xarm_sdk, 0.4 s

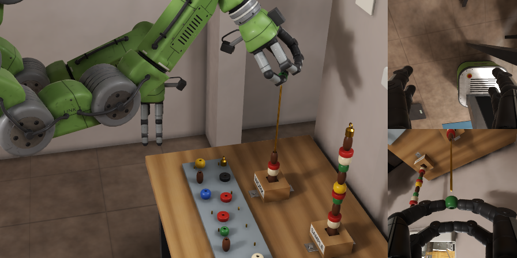R 669 -35 304, 61 -23 -76, 35 94 -1, 13, tips 18 -15 130, 18 14 131, -18 7 128, -18 -4 127. L 383 271 4, 0 0 -100, -5 -100 0, 126, tips 18 74 147, 18 -74 147, -18 -74 147, -18 74 147. Base. Camera 384 -1051 843, 7 84 -54, 100 -8 0
right.set_servo_cartesian([668.8, -34.5, 303.7, -179.6, 40.5, 160.1])
right.set_gripper_position(86)
right.move_thumb(18.4, -15.0, 130.5)
right.move_index(18.4, 13.8, 130.8)
right.move_middle(-18.4, 7.2, 127.8)
right.move_ring(-18.4, -4.2, 127.4)
left.set_servo_cartesian([382.8, 271.1, 3.8, -179.9, -0.1, -2.9])
left.set_gripper_position(850)
left.move_thumb(18.4, 74.0, 146.6)
left.move_index(18.4, -74.0, 146.6)
left.move_middle(-18.4, -74.0, 146.6)
left.move_ring(-18.4, 74.1, 146.5)
base.move(0.0, 0.0, 0.0)

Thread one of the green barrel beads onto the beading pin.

right.set_servo_cartesian([668.9, -34.5, 294.8, -179.8, 40.7, 160.0])
right.set_gripper_position(0)
right.move_thumb(18.4, -5.8, 125.4)
right.move_index(18.4, -0.3, 122.8)
right.move_middle(-18.4, 1.0, 123.9)
right.move_ring(-18.4, 1.9, 123.5)
left.set_servo_cartesian([382.7, 271.2, 3.7, -179.8, -0.1, -2.9])
left.move_index(18.4, -74.1, 146.5)
left.move_middle(-18.4, -74.1, 146.5)
base.move(0.0, 0.1, 0.0)
